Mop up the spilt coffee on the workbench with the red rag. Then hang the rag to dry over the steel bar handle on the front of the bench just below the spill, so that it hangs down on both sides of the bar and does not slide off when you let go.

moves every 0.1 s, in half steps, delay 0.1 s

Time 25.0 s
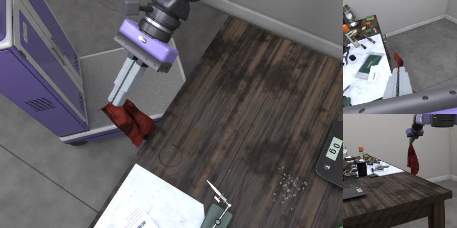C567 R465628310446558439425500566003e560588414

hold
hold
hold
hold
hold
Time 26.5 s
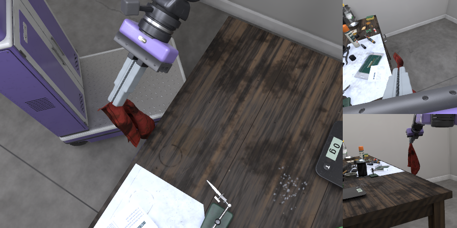C567 R465628310446558439425500566003e560588414

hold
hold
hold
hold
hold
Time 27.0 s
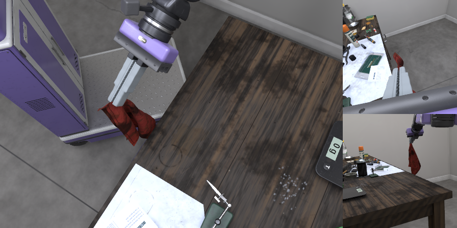C567 R465628310446558439425500566003e560588414

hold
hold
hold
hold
R500500500
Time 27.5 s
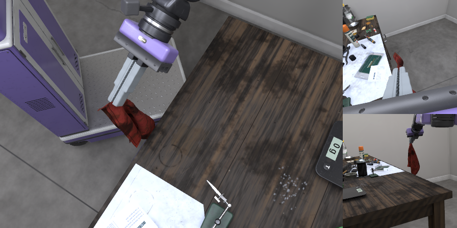C567 R465628310446558439425500566003e560588414

R500512491
R501528480
R503544477
R505554478502500496500
R506562485505500494500
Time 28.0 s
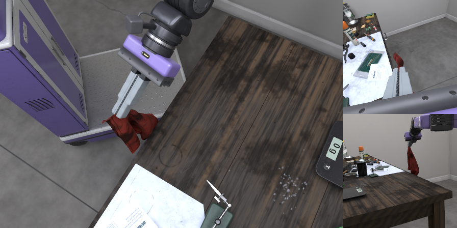C567 R466637305447559439425500566003e558593411

R506564492508500493500
R507564499511498488500
R507564504512498481500
R508564506512498477500
R506566510515498472500
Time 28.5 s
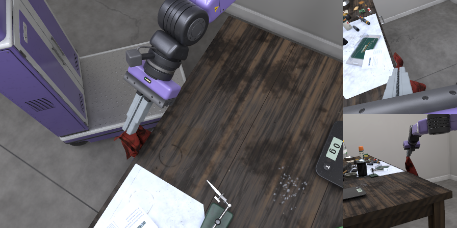C567 R468656304456571445424504565003e553595405

R502566510517498468500
R495566509515498467500
R490564506511498470500
R487562507510496472500
R486562511508496477500
